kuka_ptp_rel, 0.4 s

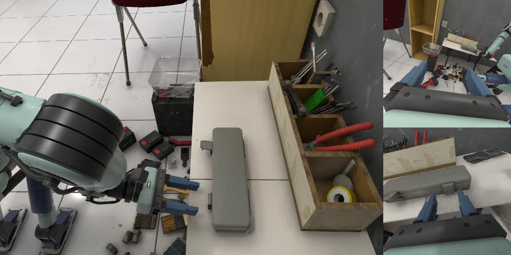R joints 108 75 34 122 -11 -98 159, -53 -598 369, -1 -95 -32, -100 2 0, 51. L joints 23 43 7 96 55 73 33, 362 98 546, 1 -98 -20, -100 -3 9, 94. Torso joints 23. Camera -335 -639 933, 66 7 -74, 4 -100 -6

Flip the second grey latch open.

R: PTP_REL {A1 0.78, A2 4.33, A3 1.97, A4 -7.11, A5 -4.62, A6 -1.10, A7 -2.23}
L: PTP_REL {A1 0.00, A2 -0.06, A3 0.00, A4 0.05, A5 0.01, A6 0.00, A7 0.02}
